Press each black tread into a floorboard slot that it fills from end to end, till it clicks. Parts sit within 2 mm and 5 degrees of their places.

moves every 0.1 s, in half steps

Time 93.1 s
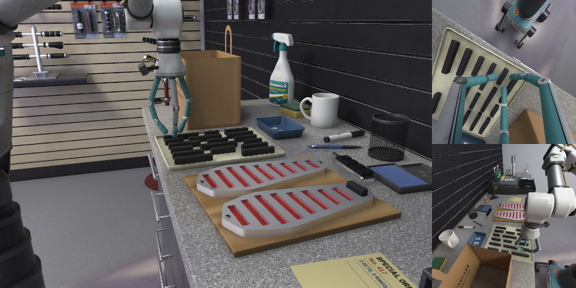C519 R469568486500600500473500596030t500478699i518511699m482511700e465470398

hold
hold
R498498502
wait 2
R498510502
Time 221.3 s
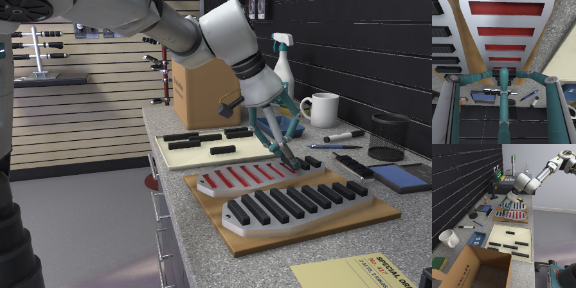C519 R537565429548586517511475596061t500463700i530521700m533481652e452483343

hold
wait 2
R496500502498500500500
R494502502498498500500
R494504504
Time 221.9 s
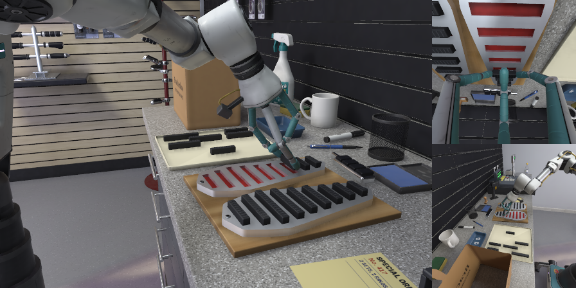C519 R537565429548586517511475596061t500463700i530521700m533481652e452483343

R496506502498498498500
R496506502
R498506502
R498504502
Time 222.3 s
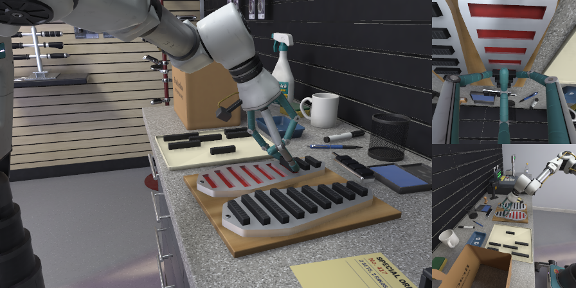C519 R537566429548586517509476597061t500463700i530521700m533481652e452484343

R498504502
hold
hold
hold
